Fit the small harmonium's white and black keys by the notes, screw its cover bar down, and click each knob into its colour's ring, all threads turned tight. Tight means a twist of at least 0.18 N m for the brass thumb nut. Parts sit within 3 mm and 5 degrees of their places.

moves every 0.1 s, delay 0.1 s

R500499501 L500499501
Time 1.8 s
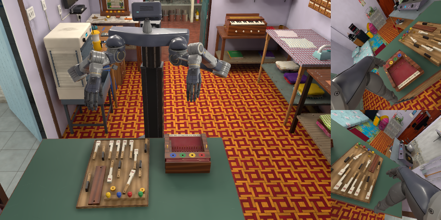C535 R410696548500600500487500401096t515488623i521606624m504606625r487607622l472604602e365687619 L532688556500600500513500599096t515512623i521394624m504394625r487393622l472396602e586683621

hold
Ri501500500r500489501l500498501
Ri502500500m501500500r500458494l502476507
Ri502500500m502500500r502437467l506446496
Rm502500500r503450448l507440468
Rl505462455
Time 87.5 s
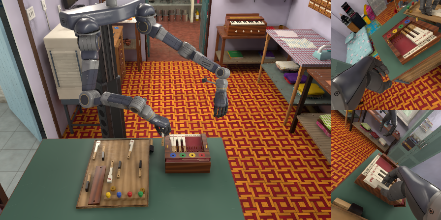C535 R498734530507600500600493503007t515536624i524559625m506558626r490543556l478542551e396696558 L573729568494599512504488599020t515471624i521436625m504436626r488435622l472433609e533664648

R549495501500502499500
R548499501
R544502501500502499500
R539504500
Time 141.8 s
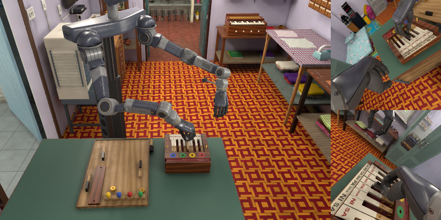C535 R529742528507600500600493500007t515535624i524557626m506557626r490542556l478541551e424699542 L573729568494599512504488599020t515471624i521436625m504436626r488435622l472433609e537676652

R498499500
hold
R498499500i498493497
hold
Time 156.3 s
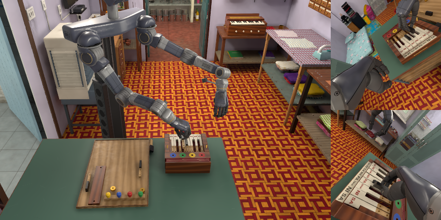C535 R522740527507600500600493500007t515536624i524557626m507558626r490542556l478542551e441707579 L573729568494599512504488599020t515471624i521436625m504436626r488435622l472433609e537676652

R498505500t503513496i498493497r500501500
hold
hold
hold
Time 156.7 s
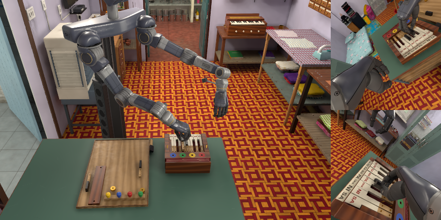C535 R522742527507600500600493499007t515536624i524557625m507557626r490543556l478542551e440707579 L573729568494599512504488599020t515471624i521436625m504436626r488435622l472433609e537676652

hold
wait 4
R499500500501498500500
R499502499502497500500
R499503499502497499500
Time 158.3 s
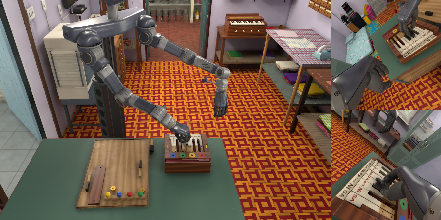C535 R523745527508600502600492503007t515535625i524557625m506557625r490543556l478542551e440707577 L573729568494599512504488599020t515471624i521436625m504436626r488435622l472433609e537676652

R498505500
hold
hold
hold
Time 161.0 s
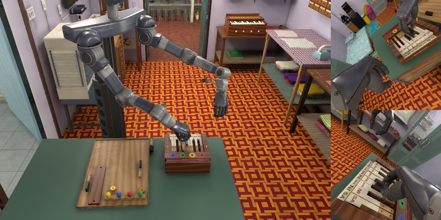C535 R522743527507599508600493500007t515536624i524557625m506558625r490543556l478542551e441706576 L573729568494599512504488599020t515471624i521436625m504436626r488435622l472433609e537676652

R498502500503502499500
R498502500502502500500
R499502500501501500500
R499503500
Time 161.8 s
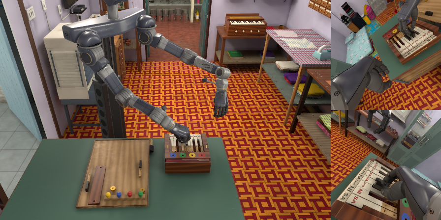C535 R522746527508599511600492498007t515536624i524557625m506558625r490543556l478542551e441706576 L573729568494599512504488599020t515471624i521436625m504436626r488435622l472433609e537676652

R499503501
hold
hold
hold
hold
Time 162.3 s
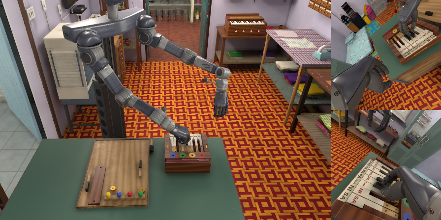C535 R522747527508599511600492498007t515536624i524557625m506558625r490543556l478542551e441706576 L573729568494599512504488599020t515471624i521436625m504436626r488435622l472433609e537676652

hold
R498498500
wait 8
R499500500t500507498i499497499m500497499
Rt500501500i500499500m500499500
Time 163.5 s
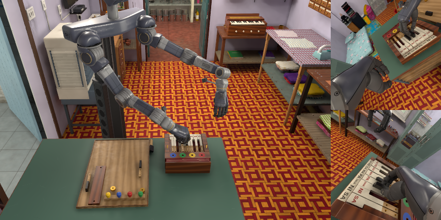C535 R522747527508599511600492498007t515536624i524557625m506558625r490543556l478542551e441706576 L573729568494599512504488599020t515471624i521436625m504436626r488435622l472433609e537676652

Rt500499500i500501500m500501500
R499498500t500498500i500503500m500503500
R498491500t500497500i500504500m500504500
R498483500t500495500i500505500m500505500r500499502l500499501
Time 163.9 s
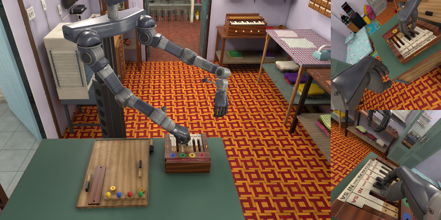C535 R522747527508599511600492498011t514533625i524559625m506559626r490543556l478542551e441706576 L573729568494599512504488599020t515471624i521436625m504436626r488435622l472433609e537676652

R497474499t500496500i500504500r500498503l500498503
R492468497r500497504l501498506
R479473489499500500500r500499506l500500504
R466484481498499500500t501500500r500500504l500500503e496502495
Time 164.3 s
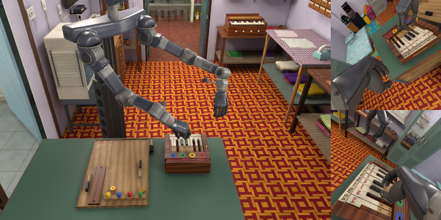C535 R521736526508599511600492498020t514529625i524564625m506564626r490541559l478540554e442705575 L573729568494599512504488599020t515471624i521436625m504436626r488435622l472433609e537676652

R458494477498499500500r500500502l500500502
R456500475498499501500r500500502
R455506475498498501500r500500502
R456510476497498500500r500500502l501500501
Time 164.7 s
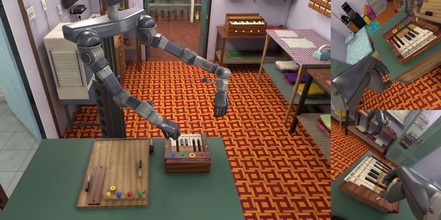C535 R504733517508599507600492499020t515529625i524564625m506564626r490540563l478540558e438708573 L573729568494599512504488599020t515471624i521436625m504436626r488435622l472433609e537676652

R457516477497499500500r500500502
R459521477498499501500
R462524479498499501500l500499501
R466525481498499500500
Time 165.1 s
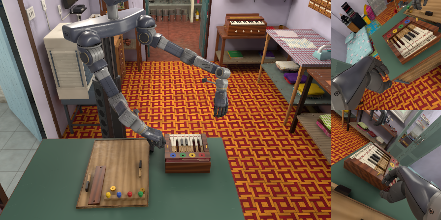C535 R485739507507600504600493501020t515529625i524564625m506564626r490540566l479540559e431711570 L573729568494599512504488599020t515471624i521436625m504436626r488435622l472433609e537676652

R473521486498499500500
R480516490e498500497
R486510493499500500500
R492506496499500500500
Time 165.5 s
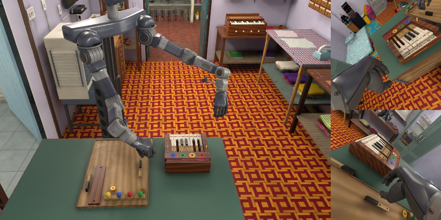C535 R473749500507600501600493503020t515529625i524564625m506564626r490540566l478539560e427712568 L573729568494599512504488599020t515471624i521436625m504436626r488435622l472433609e537676652

R495503498
R496502499
R497501499
hold
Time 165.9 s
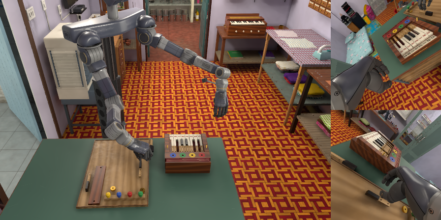C535 R470751499507600501600493503020t515529625i524564625m506564626r490540566l478539560e426712568 L573729568494599512504488599020t515471624i521436625m504436626r488435622l472433609e537676652

hold
hold
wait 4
R495505501
R490510502
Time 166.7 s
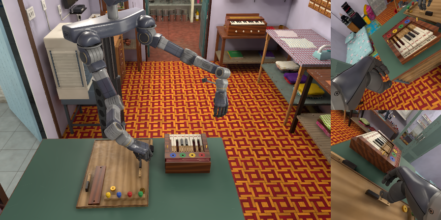C535 R470751499507600501600493503020t515529625i524564625m506564626r490540566l478539560e426712568 L573729568494599512504488599020t515471624i521436625m504436626r488435622l472433609e537676652

R489511502
R490510501
R494510501
R497510501
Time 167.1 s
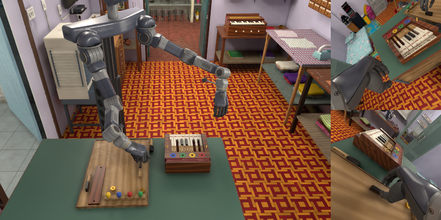C535 R466756499507600501600493503020t515529625i524564625m506564626r490540566l478539560e424713569 L573729568494599512504488599020t515471624i521436625m504436626r488435622l472433609e537676652

R499511500
R499511501
R499508501
R499506501
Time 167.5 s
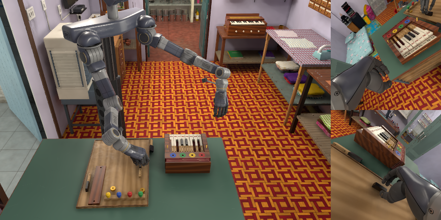C535 R466761499507600501600493503020t515529625i524564625m506564626r490540566l478539560e423713569 L573729568494599512504488599020t515471624i521436625m504436626r488435622l472433609e537676652

hold
hold
hold
Rt500506500i500495500m500494500
hold
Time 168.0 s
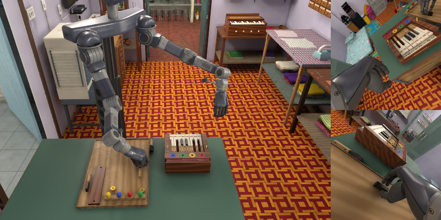C535 R466762499507600501600493503020t515529625i524564625m506564626r490540566l478539560e423713569 L573729568494599512504488599020t515471624i521436625m504436626r488435622l472433609e537676652

Rt500506500i500495500m500494500
Rt500506500i500495500m500494500
Rt500501500i500495500m500494500
Rt500504498i499498499m500498498
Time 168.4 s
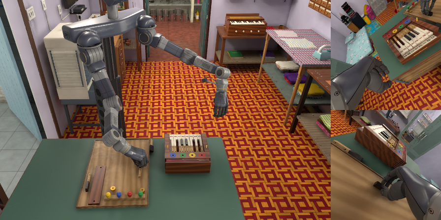C535 R466762499507600501600493503009t515535625i524559626m506558626r490540566l478539560e423713569 L573729568494599512504488599020t515471624i521436625m504436626r488435622l472433609e537676652

Rt501509496i499497498m500496497r500500498l501500499
Rt501516495i499496498m499495497r500500497l501500497
Ri499495498m499494497
R499497500i499494498r500500497l501500497
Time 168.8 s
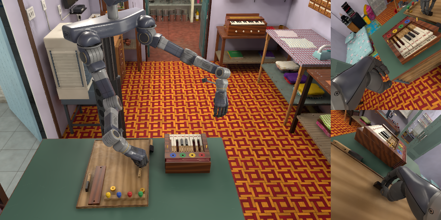C535 R466762499507600501600493503007t515535624i524558625m506557626r490540565l479539558e423713569 L573729568494599512504488599020t515471624i521436625m504436626r488435622l472433609e537676652

R500492501m500493497r500500497
R500486501l501501498
R503478502r500500497l500500498
R509469504
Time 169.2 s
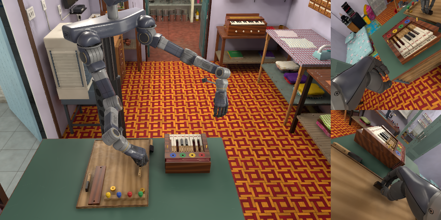C535 R466759499507600501600493503007t515536624i524558625m506557626r490540561l479539555e423713569 L573729568494599512504488599020t515471624i521436625m504436626r488435622l472433609e537676652

R519466509r500501497l500500498
R530468514500501500500
R539471517
R542473519r500501498l500501499e518493505
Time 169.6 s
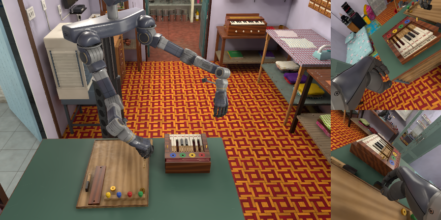C535 R474746502507600500600493502007t515536624i524558625m507557626r490541558l479540553e426712570 L573729568494599512504488599020t515471624i521436625m504436626r488435622l472433609e537676652

R543476519500501500500
R544480519
R545484520r499501499l500501499
R546489521500501499500
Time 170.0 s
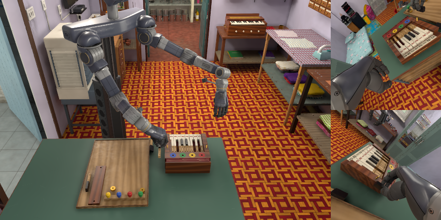C535 R496735511506600500600494501007t515536624i524558625m507557626r490542557l478541552e436709572 L573729568494599512504488599020t515471624i521436625m504436626r488435622l472433609e537676652

R547493521
R547496521
R548498521499501500500
R548500521e522484504
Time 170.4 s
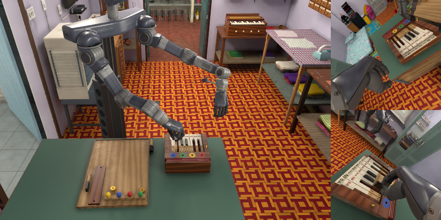C535 R515732518507600501600493500007t515536624i524558625m507557626r490542556l478541551e441705573 L573729568494599512504488599020t515471624i521436625m504436626r488435622l472433609e537676652

R542501519500501499500e521484504
R534504516
R523510511
R513514506
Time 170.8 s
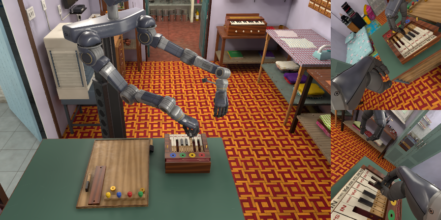C535 R535733526507600500600493499007t515536624i524558625m507557626r490542556l478541551e450699574 L573729568494599512504488599020t515471624i521436625m504436626r488435622l472433609e537676652

R505516503
R500515501
R498511500
R498505499
